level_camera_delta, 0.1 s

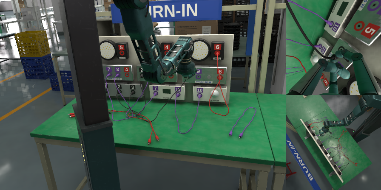R 220 473 1350, 20 71 68, 21 -71 68, 23, tips 0 30 106, 13 8 150, -12 7 149. Base. Camera 676, -3 39 92, 100 7 0

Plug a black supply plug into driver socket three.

R501499506500500500485t500500500i480488486m521488485 B500500500
